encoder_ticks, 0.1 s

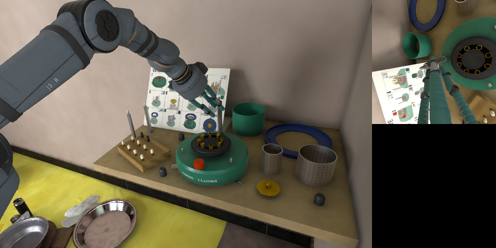R joints -43 46 59 64 -44 29 76, 822 8 180, 57 -27 -78, -73 -61 -32, 33. Torso joints 812. Base. Camera 118 -268 523, 77 44 -46, 45 -89 -11
1556,2566,2722,2773,1546,2374,2912,33,812,0,0,2048

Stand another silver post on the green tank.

1502,2621,2695,2816,1527,2360,2940,33,812,0,0,2048
